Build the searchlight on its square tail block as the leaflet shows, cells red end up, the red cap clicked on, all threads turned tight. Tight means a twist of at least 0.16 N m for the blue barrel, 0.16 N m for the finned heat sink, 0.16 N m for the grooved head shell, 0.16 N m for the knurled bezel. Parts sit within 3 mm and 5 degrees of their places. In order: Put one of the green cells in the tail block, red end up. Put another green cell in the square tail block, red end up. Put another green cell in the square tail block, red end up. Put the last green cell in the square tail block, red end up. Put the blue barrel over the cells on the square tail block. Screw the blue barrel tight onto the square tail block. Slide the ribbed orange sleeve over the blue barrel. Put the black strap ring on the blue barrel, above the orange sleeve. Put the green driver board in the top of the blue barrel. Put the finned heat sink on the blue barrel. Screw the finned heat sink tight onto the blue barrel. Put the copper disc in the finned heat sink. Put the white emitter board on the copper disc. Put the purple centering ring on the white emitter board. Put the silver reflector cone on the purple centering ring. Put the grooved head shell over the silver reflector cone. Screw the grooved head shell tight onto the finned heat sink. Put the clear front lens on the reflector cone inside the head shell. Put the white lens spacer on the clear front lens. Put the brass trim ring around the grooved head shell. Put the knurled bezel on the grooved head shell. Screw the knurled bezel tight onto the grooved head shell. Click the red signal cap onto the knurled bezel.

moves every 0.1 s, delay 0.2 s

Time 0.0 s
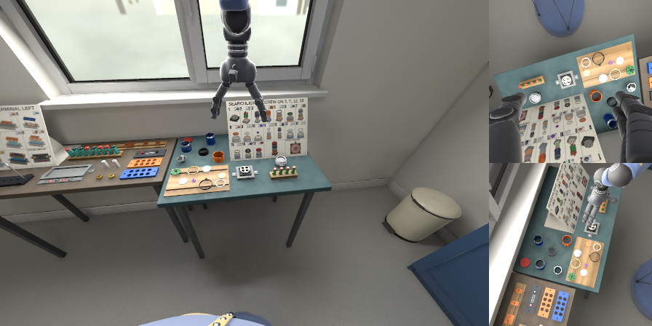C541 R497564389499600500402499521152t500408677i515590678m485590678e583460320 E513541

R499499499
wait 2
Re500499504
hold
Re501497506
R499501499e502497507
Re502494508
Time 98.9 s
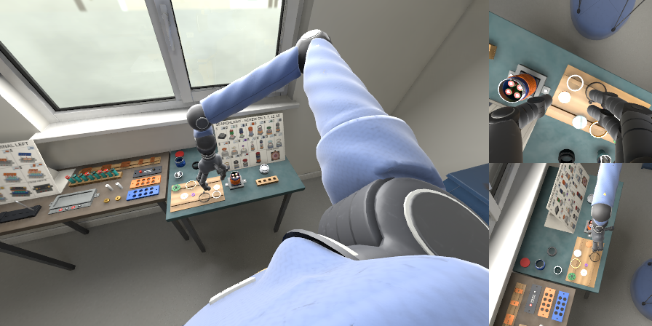C547 R462668374500600500425500434064t500456677i515542678m485542678e553535404 E465546

R481526487500479501500
R491522492500489501500
R497513497
R500505499
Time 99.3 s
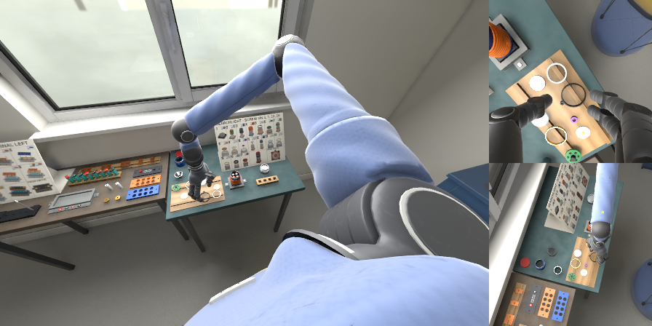C546 R451677366500600499462499407064t500456677i515542678m485542678e536539404 E465546

hold
hold
hold
R499506500
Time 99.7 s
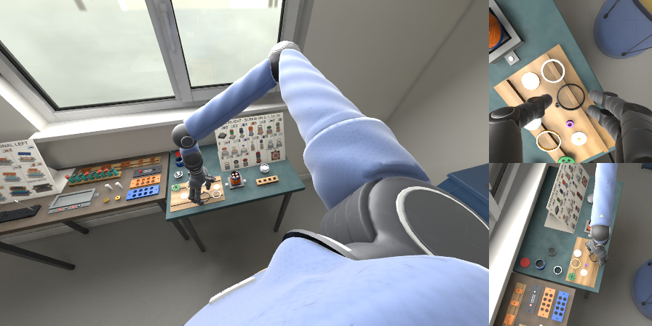C547 R450681365500600499466499406064t500456677i515542678m485542678e535542404 E465546

R498512500
R499514499
R499510499e497507500
R500505499500500500500
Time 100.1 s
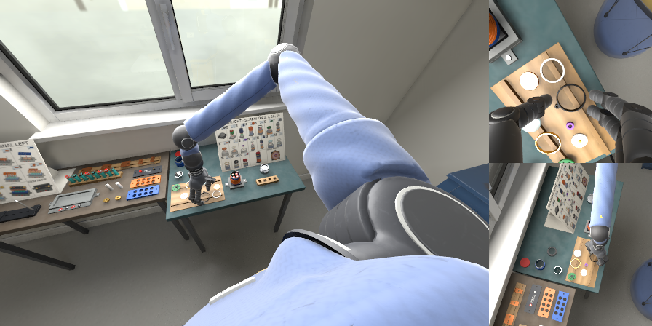C546 R449683366500600499466499406064t500456677i515542678m485542678e534544404 E465546

hold
hold
Rt500504500i500496500m500496500
Rt500505500i500495500m500495500
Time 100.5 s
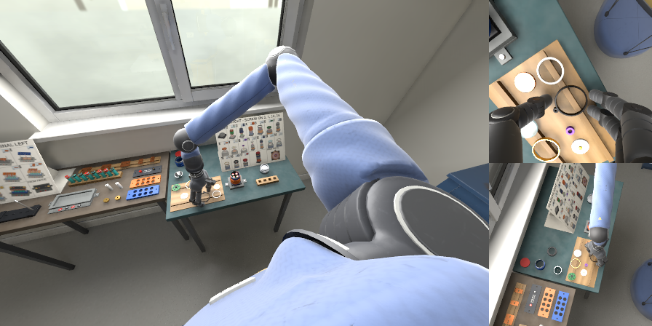C546 R449686366500600499466499406064t500456677i515542678m485542678e533545404 E465546

Ri500495500
Rt500505500i500499500m500495500
Rt500506500m500495500
Rm500495500
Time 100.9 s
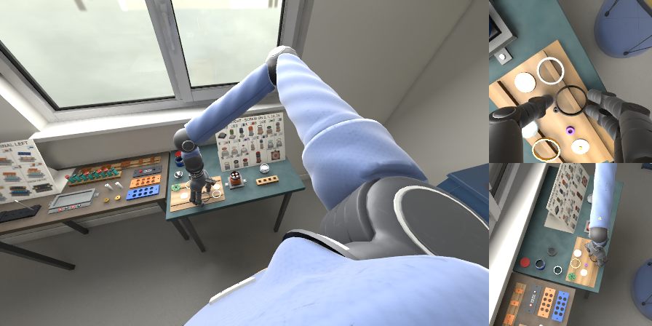C546 R449686366500600499466499406059t500458677i515539678m485539678e533545404 E465546

Rt500506500m500495500
Rt500502500m500499500
Rt500504499i500497499m500497499
Rt500507498i500495499m500494499
Rt500509498i500494499m500493499
hold
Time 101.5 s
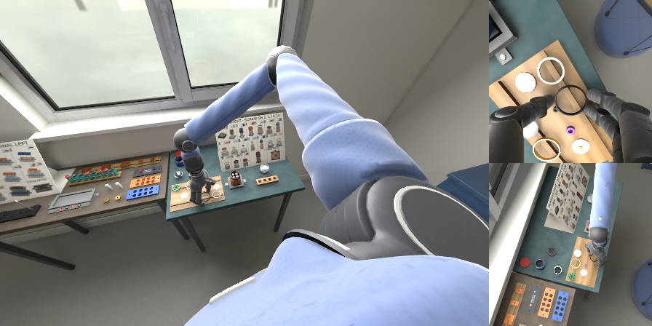C546 R449686366500600500466500406055t500460677i515539678m485536678e533545404 E465546

Rt500508498i500495499m500493498
hold
Rm500493499
R500498499
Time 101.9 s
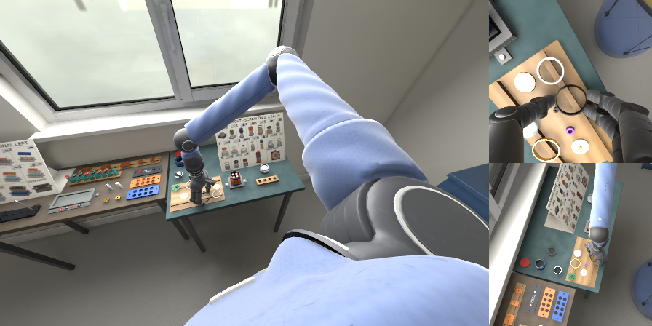C546 R449686366500600499466499406051t500462676i515537678m485535678e533545404 E465546

R500494499
R501487499
R506476503
R515467508
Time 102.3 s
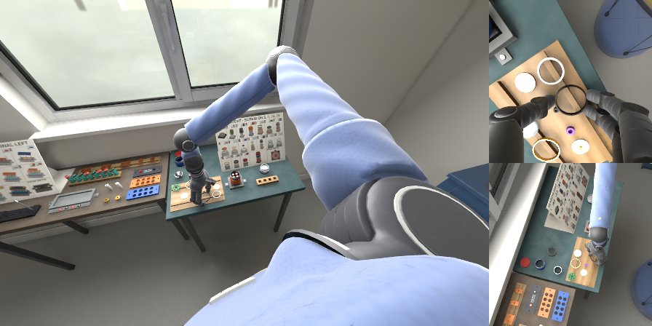C547 R450686366500600499466499406051t500462676i515537678m485535678e534545404 E465546

R528463517500499500500e542475499
R540464525e555475497
R547469530500498499500e563481495
R550475531500498499500e564488492
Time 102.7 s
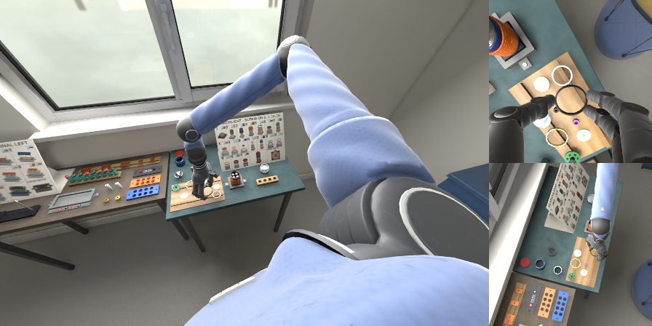C547 R456674370499600499466499406051t500462676i515537678m485535678e544537404 E465546

R551482532500498499500e564493490
R550488532500498499500e560496488
R541499526
R529507518500499499500
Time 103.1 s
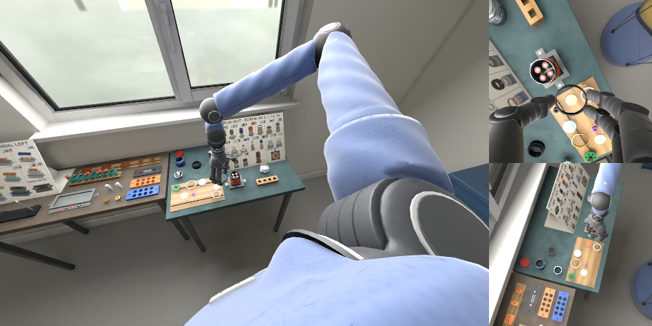C547 R476664383499600499469499405051t500462676i515537678m485535678e571530401 E465546

R516510509
R505508503
R499504499
R499502498
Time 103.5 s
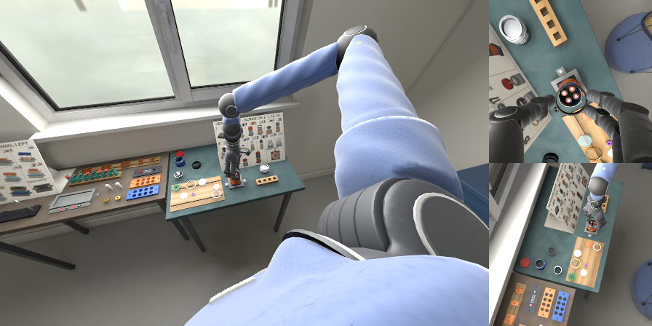C547 R489665391500600498470498404051t500462676i515537678m485535678e585532398 E465546

hold
R500499499
hold
hold
